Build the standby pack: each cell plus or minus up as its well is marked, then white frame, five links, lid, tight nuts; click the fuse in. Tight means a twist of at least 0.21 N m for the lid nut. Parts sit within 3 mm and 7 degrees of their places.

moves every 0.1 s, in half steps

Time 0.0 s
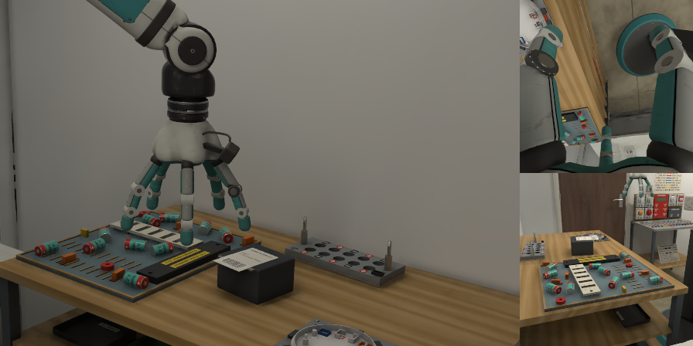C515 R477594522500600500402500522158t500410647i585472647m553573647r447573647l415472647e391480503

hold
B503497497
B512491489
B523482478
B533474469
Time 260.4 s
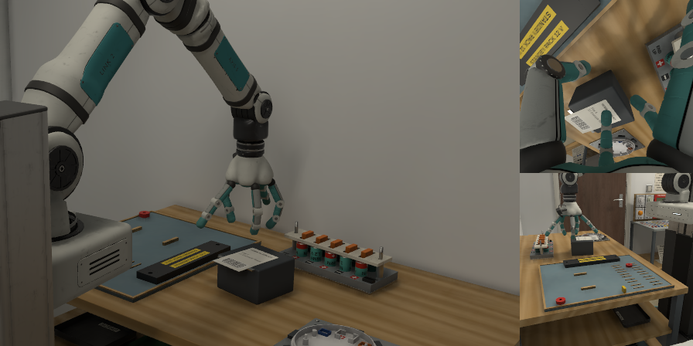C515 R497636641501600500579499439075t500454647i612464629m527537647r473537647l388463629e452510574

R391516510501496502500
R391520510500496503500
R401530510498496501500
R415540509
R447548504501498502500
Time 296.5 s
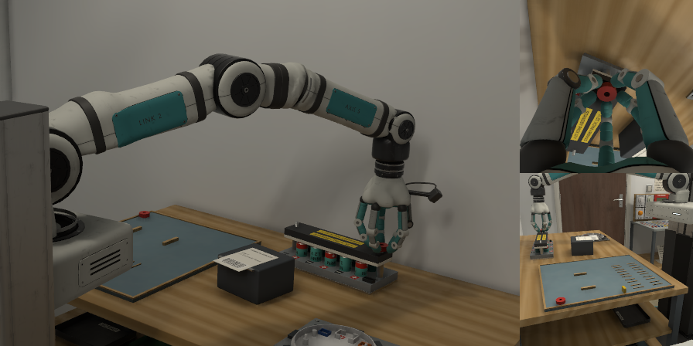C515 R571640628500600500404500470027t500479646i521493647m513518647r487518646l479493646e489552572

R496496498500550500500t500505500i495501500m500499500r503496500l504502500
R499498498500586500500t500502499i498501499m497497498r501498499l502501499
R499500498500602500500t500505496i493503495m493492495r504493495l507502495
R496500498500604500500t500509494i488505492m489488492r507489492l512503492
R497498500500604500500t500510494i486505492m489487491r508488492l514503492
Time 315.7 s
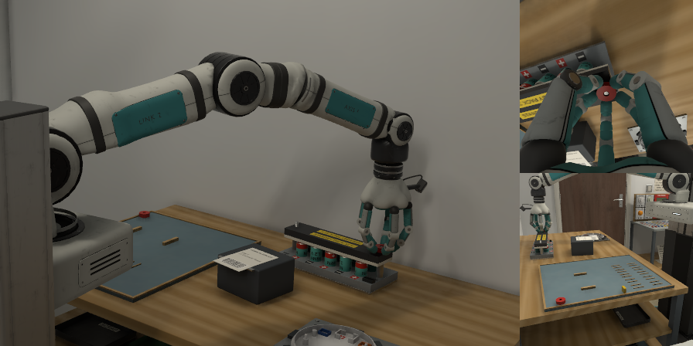C515 R571641628500600500471500404028t500478646i521494647m512518646r487518647l480493646e489551572

R499498498500394500500t500497500i503499500m502502500l496499500
R499498498500394500500
R498498497500396500500t500499501
R496498498500396500500
R497496500500394500500m501500500
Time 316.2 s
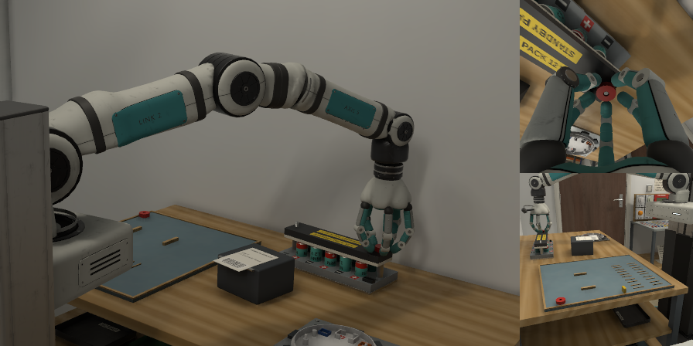C515 R571641628500600500565500424034t500475647i524492647m514520646r485520646l476492646e489551572

R497498500500394500500
R499498498500396500500
R499498498500396500500
R498498497500394500500
R498498497500394500500
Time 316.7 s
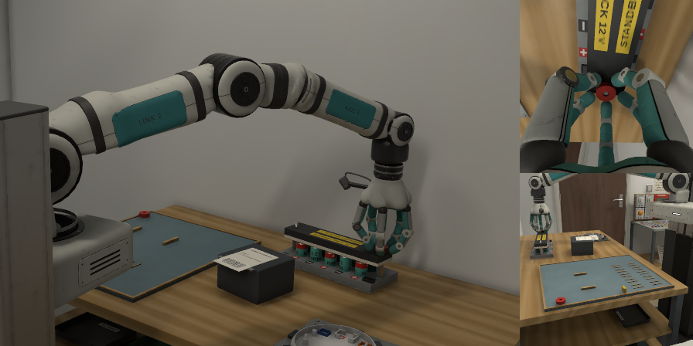C515 R571641628500600500599500514034t500475647i524492647m515520646r485520646l476492646e489551572

R499496498500396500500
R497498500500396500500
R497498500500394500500
R497496500500394500500
R499496498500396500500
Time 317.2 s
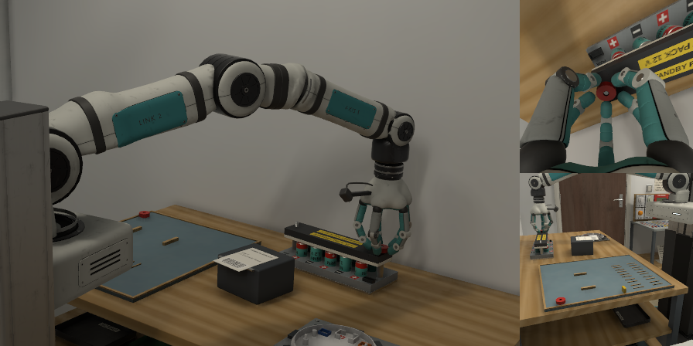C515 R571641628500600500542500591034t500475647i524492647m515520646r485520646l476492646e489552572

R498498497500396500500
R496498498500394500500
R497496500502394499500
R497496500502396499500
R499498498499396498500
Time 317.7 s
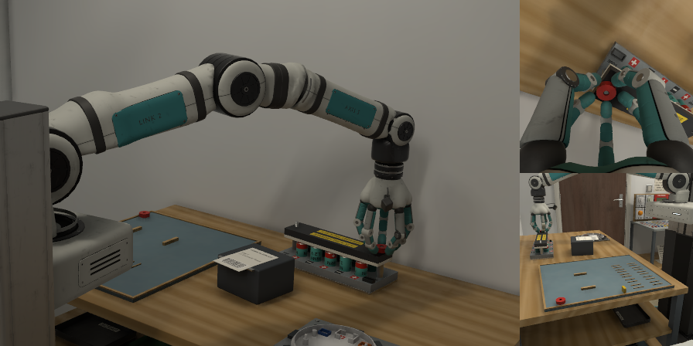C515 R571641628500600501446499584034t500475647i524492647m515520646r485520646l476492646e489551572

R499498498499394498500
R497498500500394500500
R498498497500396500500
R498498497500396500500
R499496498502396499500
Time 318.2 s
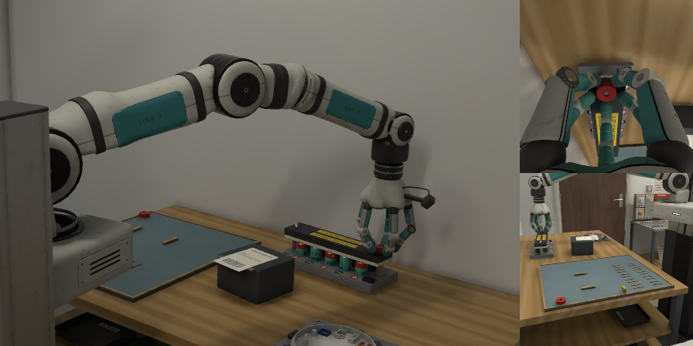C515 R571641628500600500400500500034t500475647i524492647m515520646r485520646l476492646e489552573

R497498500502422499500
R497498500500466500500
R497498500500492500500
hold
hold
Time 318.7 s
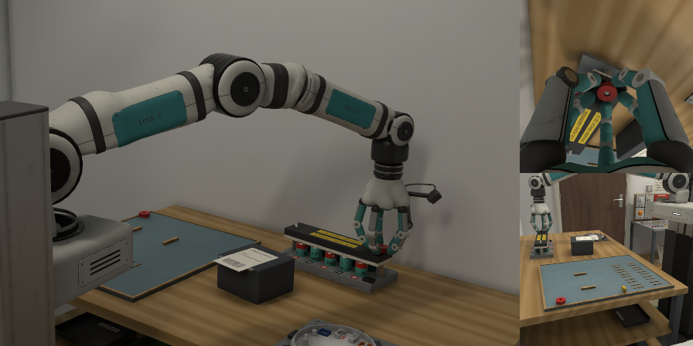C515 R571641628500600500406500465034t500475647i524492647m515520646r485520646l476492646e489552573

R498498497500504500500t500504500i496501500m498497500r502498500l503501500
R498498497500508500500t500508500i493502500m496495500r504495500l506502500
R498498497500508500500t500510500i490503500m494492500r506492500l509503500
R499498498500508500500t500505500i495502500m497496500r503496500l505501500
R499498498500534500500t500502499i498501499m499499499r501499499l501500499
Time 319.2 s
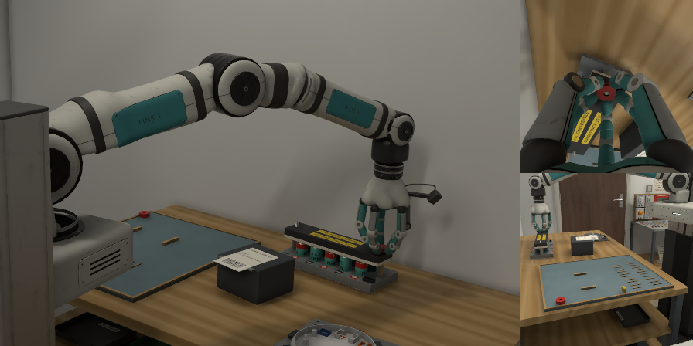C515 R571641628500600500404500471024t500481648i519494648m512516648r488517648l480494648e489552572

R496500498500574500500t500507495i490503493m494492494r505492494l509502494
R496500498500598500500t500513492i482506488m489486489r510485489l516505490
R497498500500604500500t500516490i478507486m487482487r512482487l521506487
R499496498500606500500t500516491m488483488r512483488l519506488
R497496500500606500500t500515492i480508488l519506489
